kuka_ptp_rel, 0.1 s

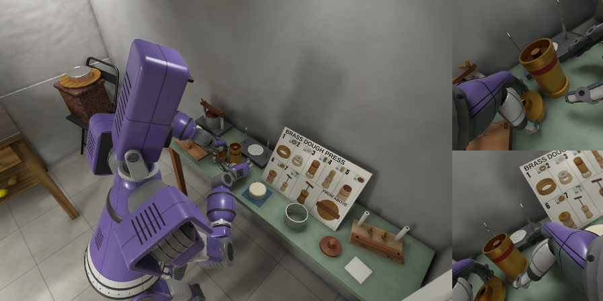R joints 38 2 -56 89 -23 -47 116, 495 174 912, 34 78 -53, 92 -40 0, 87, tips 15 -4 124, 24 98 125, 6 98 125, -10 40 66. L joints 80 64 -95 112 26 -62 91, 464 288 880, 0 0 -100, -94 -34 0, 64, tips 15 -8 125, 24 -87 126, 6 -87 125, -10 -40 60. Torso joints 499. Base. Camera -5 -516 1854, 38 60 -71, 84 -54 -1

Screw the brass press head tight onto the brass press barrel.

L: PTP_REL {A1 0.45, A2 0.38, A3 0.38, A4 0.72, A5 0.68, A6 -0.60, A7 -0.50}
L: GRIP(49.7)
L: SET_ring({ring_x 0.0, ring_y -1.0, ring_z -1.4})
